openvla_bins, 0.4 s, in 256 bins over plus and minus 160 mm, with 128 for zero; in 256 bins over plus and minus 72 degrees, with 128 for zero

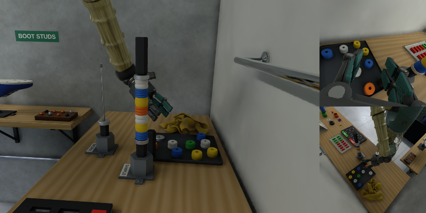R 4 19 828, 62 70 -35, -64 19 -74, 55. Base. Camera 404, 2 -96 -28

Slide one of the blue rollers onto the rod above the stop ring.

165 174 109 129 133 130 125 128 128 128
